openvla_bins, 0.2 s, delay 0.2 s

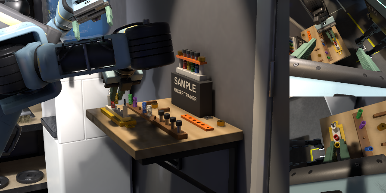R -88 -1 1488, -22 63 74, 92 -12 38, 13. L -168 -221 1578, 15 79 -60, -91 35 24, 110. Camera 443, -2 -97 -25

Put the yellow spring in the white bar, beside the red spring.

128 131 128 128 128 128 0 128 128 128 128 128 128 255
